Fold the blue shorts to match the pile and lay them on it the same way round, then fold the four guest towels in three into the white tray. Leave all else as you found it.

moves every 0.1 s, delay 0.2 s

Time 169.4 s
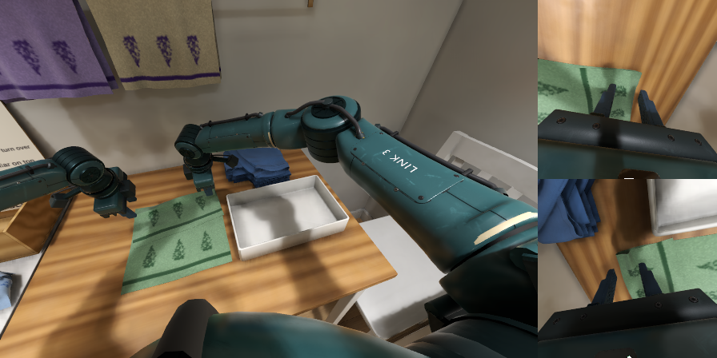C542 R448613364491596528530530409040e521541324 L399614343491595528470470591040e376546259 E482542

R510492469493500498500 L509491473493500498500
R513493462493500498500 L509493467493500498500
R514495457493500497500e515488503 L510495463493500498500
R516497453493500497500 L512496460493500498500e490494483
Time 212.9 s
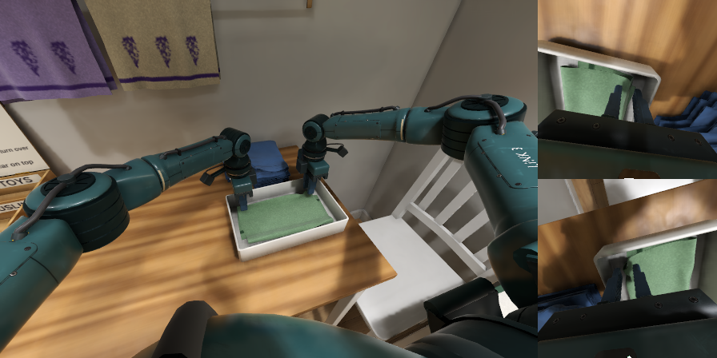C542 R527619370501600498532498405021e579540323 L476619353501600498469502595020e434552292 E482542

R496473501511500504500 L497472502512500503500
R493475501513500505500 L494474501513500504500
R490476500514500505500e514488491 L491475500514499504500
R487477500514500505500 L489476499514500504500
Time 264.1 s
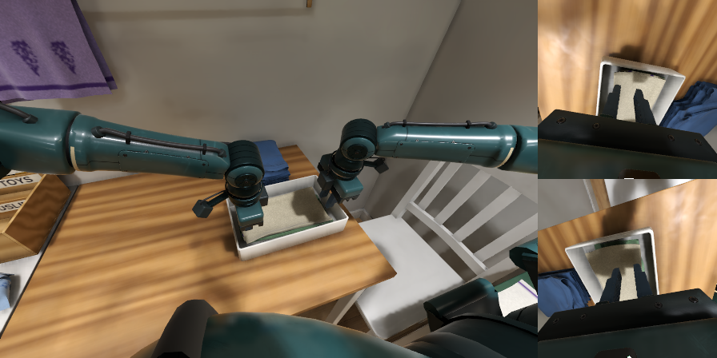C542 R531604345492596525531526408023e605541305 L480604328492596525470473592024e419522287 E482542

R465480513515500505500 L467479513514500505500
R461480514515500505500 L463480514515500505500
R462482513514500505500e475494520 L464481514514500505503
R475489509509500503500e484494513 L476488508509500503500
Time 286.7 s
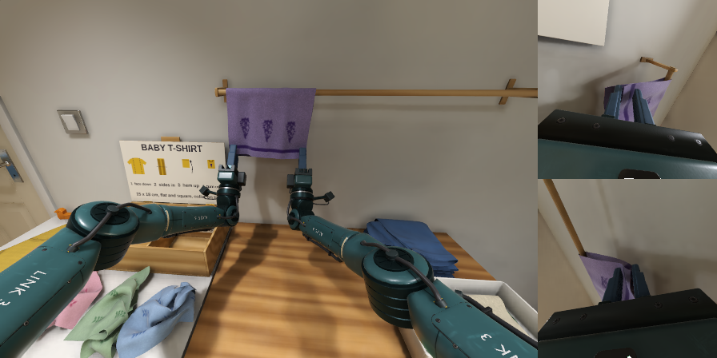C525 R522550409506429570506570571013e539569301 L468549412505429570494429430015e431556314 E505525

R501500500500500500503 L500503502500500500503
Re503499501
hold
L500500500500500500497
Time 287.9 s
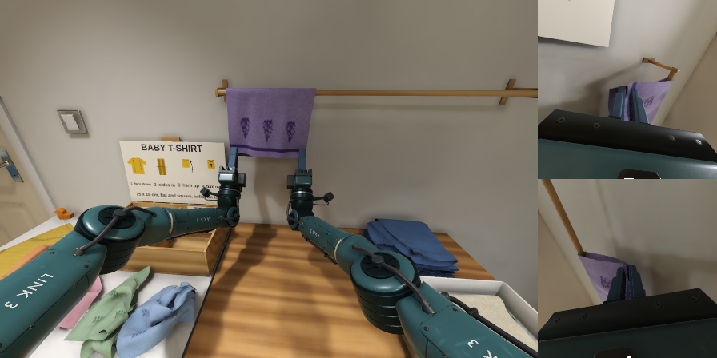C525 R522550409505429570506571571009e538569301 L468550412505429570494429429009e432557314 E505525

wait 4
R500502500500500501495 L500501500500500500495
R499503499e505500500
R499503499e508499501
Re506499501
Re501500499 L500500501
Re501500499
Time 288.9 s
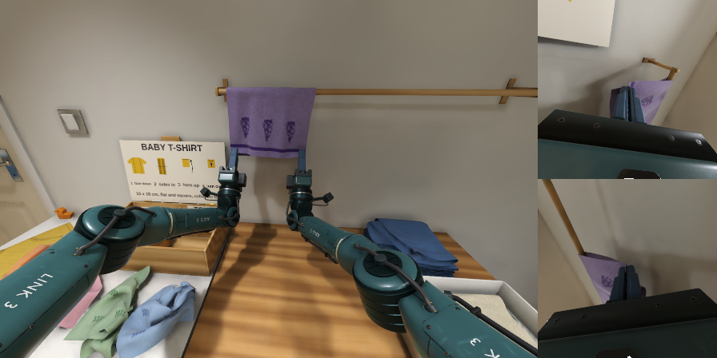C525 R522550409506429570505571571003e539568301 L468549412505429570494429429002e432557314 E505525

R500501500499500500490e501500500
R500501500e500500500
hold
hold
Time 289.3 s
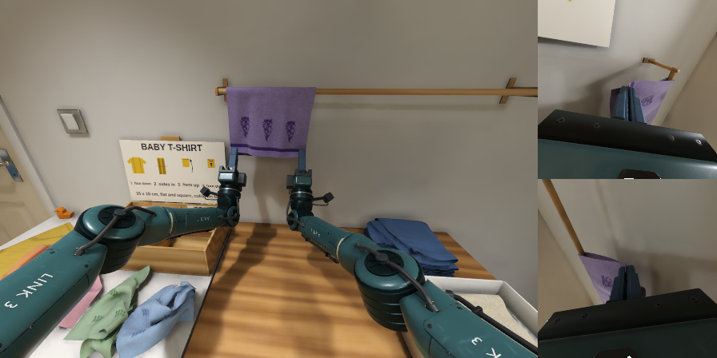C525 R522551409506429571505571570003e540569301 L468550413505429570494429429002e433558314 E505525

hold
L500500500
hold
hold
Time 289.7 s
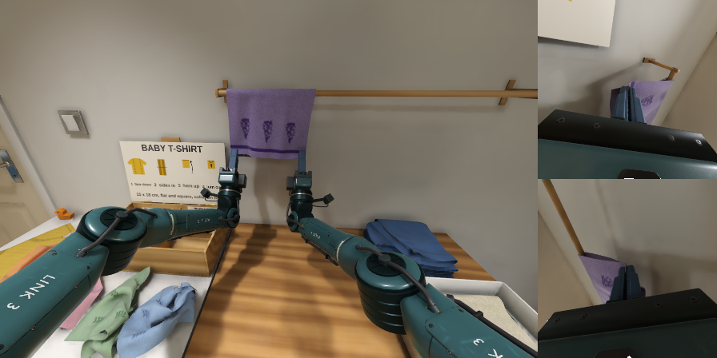C525 R522551409506429571505571570003e540569301 L468551413505429570494429429002e433558314 E505525

hold
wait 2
R499502498498500500500 L500500496498500501500
R499500493496500500500 L499499491496500501500
R500498489496500500500 L499497489496500500500
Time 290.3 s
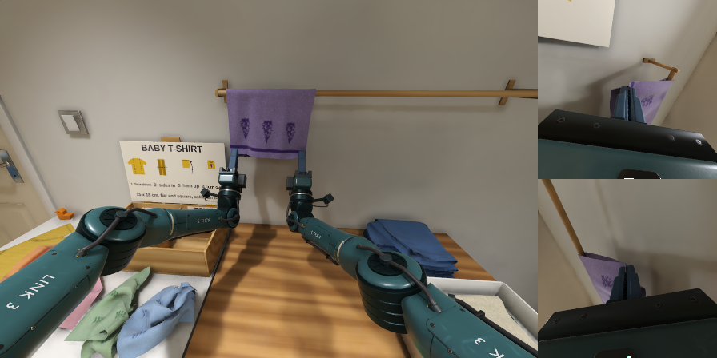C525 R522551409506430571505571570003e543568302 L468551412506429571494429430002e431557314 E505525

R500497488496500500500 L499497489496500500500
R499497488496500500500 L499498489496500500500
R499495485494500501500e529488501 L498496485495500501500
R498492477492500501500 L499494477492500501500
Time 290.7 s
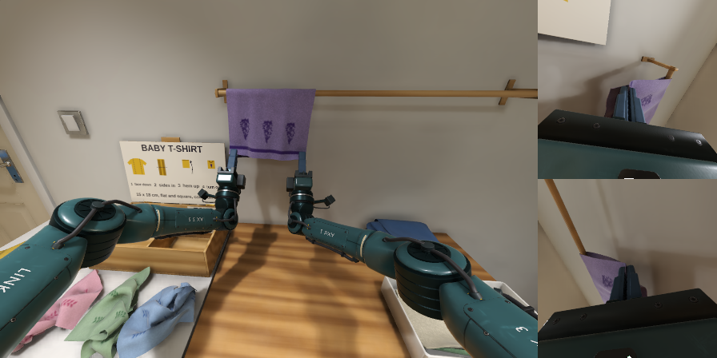C525 R521551404506434575505575566003e559564303 L468550408506434575495425434002e423552313 E505525

R498490471490500501500 L498491472490500501500
R498488469489500501500 L498489470489501501500e470474488
R498487470489500501500 L498488470489501501500e472472486
R498486470489500501500 L498488469489500501500
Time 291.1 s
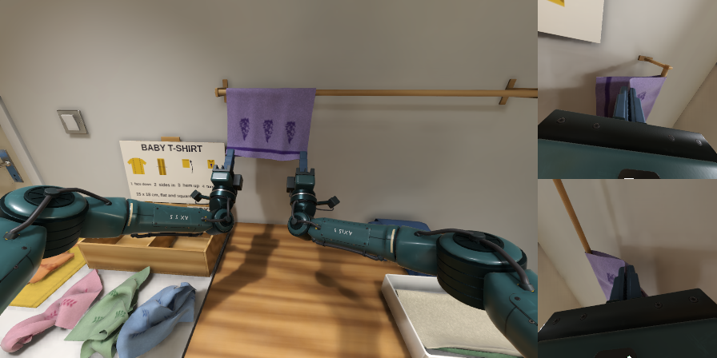C525 R521548394507444583504583556003e574558302 L467547398507444583496417444002e410543309 E505525

R498485470488500501500e521483494 L497487470488500501500
R498485471486500501500e519480494 L497485471486500501500
R498482471484500501500 L498482471484500501500
R498480471483501502500 L499480470483500501500e481473479
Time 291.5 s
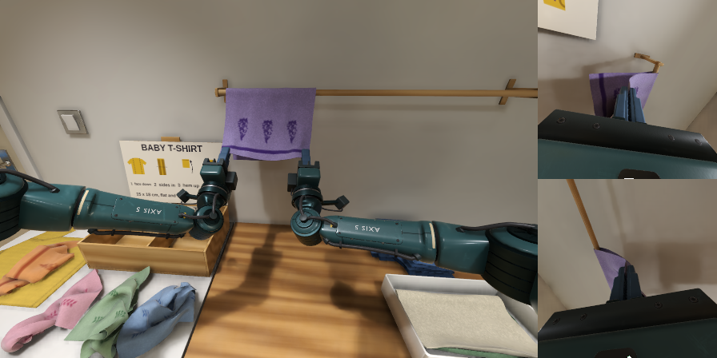C525 R520542381507460591503591540003e584551299 L466542385508460591497409460002e399533302 E505525

R498478470483501502500 L499479470483500502500e483472478
R498479470483500502500 L499478470484500502500e485473478
R498481470483500501500 L498480471484500502500e488474477
R497483469482499501500 L499480471483500501500e490477478
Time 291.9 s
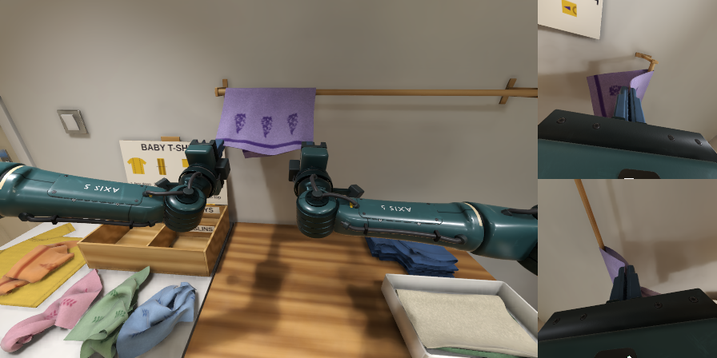C525 R519533369509482598501598518003e588542297 L465534373508483598499401483002e392522292 E505525

R496485466481499501500 L499481471482500501500e492478478
R495488463481499501500 L499482471483500502500e495478479
R499483471482500502500 L499484473482499502500
R500485475481500502500 L500486475481499502500
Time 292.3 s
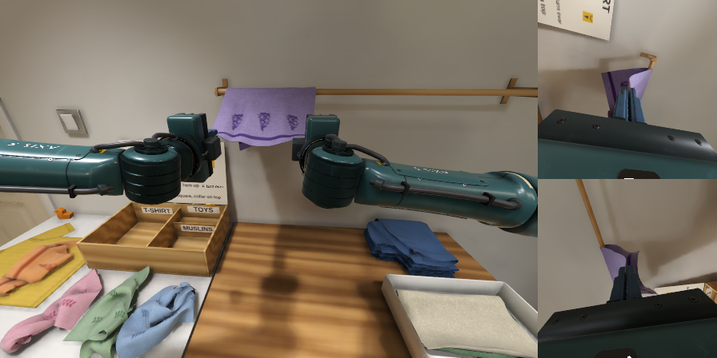C525 R519526357508507599500600493002e588534296 L465525361508507599501400507002e388513283 E505525

R501485475481500502500e494477496 L500486475482500501500
R501486475482500502500e495472493 L500487475482500501500
R501487475482500502500e496471491 L500488476481500501500
R501489476482501501500e495471490 L502490476481500502500
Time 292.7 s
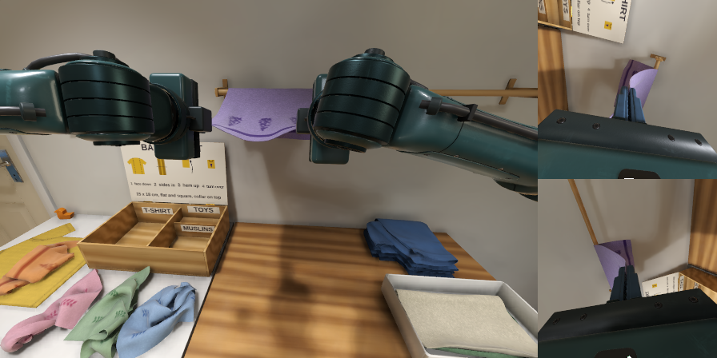C525 R519519346507533594497595467002e586524294 L465519350508532594503405532002e388505277 E505525

R501492477483500501500e497473488 L502493477483500502500
R501492478485500501500e500475487 L501493479485500501500
R502493479487500501500e501477486 L501494480487500501500
R502494481488500501500e501480487 L502494480488500501500
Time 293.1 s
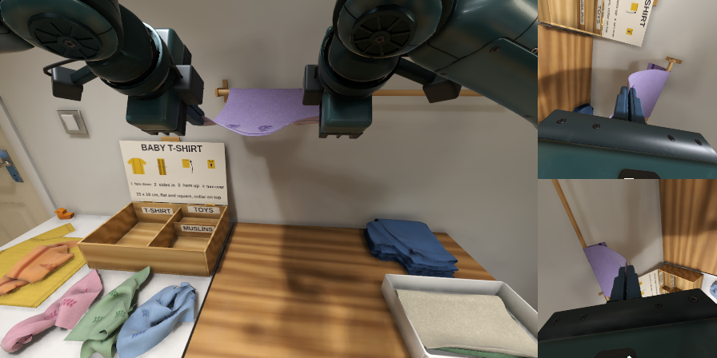C525 R519515336507555583496584446002e585513289 L466515340507555583505416555002e391500273 E505525

R502495482488500501500e501482487 L503495481488499501500
R503495482487500501500e501483487 L503496483488499501500
R503497483487500501500e502484486 L503497484488500502500
R503498484488500501500e502486487 L502498484488500501500
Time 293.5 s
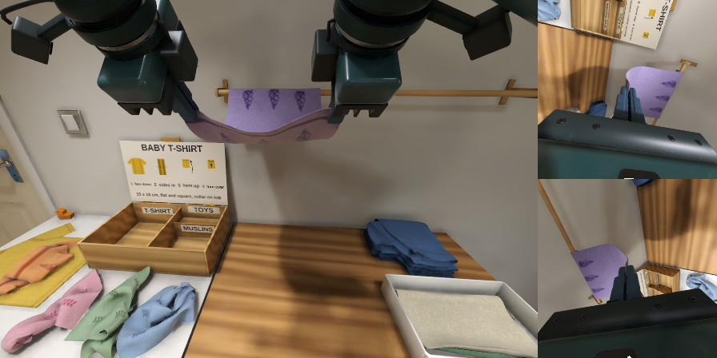C525 R520512327506569573495573432002e585505284 L467512332506569572505427569002e394496273 E505525

R502499488491500501500e501490490 L502499488491500501500
hold
L500500499498500500500
R500500500
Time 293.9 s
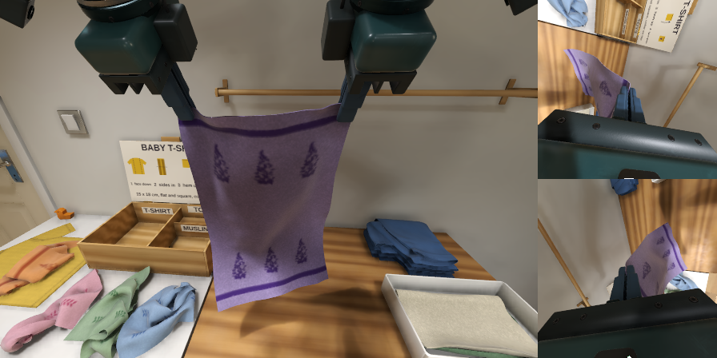C525 R521511322505579562494562422002e586500279 L468511326505578562507438578002e397494273 E505525

L500500500500500500500
hold
hold
hold
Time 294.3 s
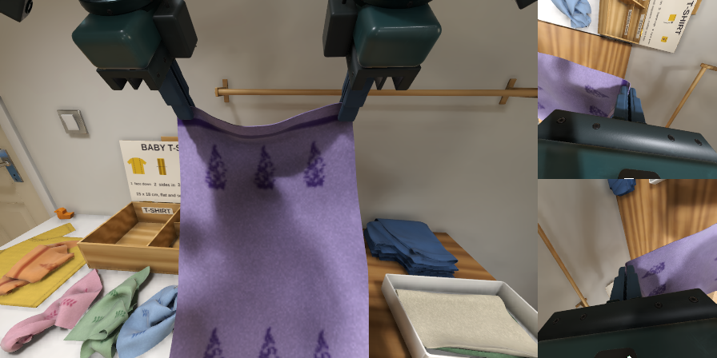C525 R521511322505579561494562422002e586500279 L468511326505579561507439579002e397494273 E505525

hold
hold
hold
hold
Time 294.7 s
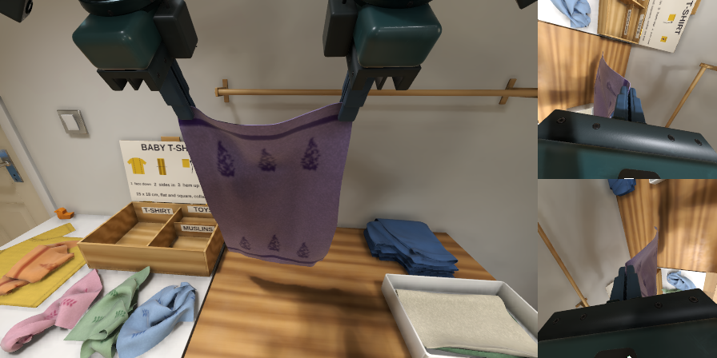C525 R521511322505579562494562422002e586500279 L468511326505579561507438579002e397494273 E505525

hold
hold
hold
hold
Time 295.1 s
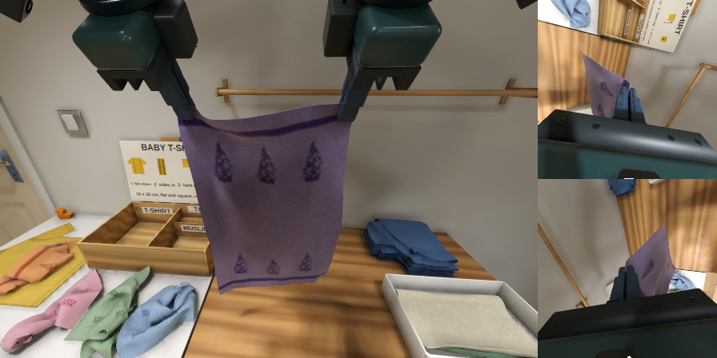C525 R521511322505579562494562422002e586500279 L468511326505579561507438579002e397494273 E505525

hold
hold
hold
hold
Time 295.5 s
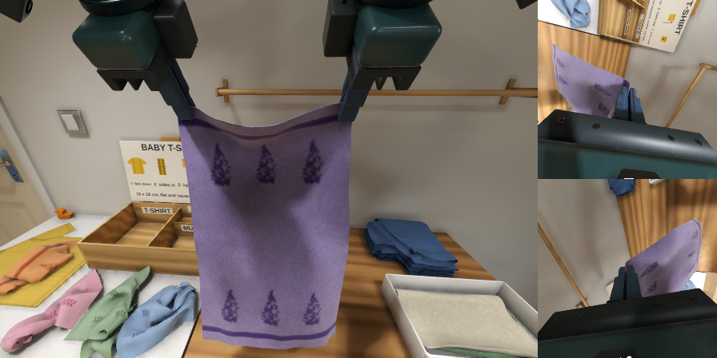C525 R521511322505579562494562422002e586500279 L468511326505579561507438579002e397494273 E505525

hold
hold
hold
hold
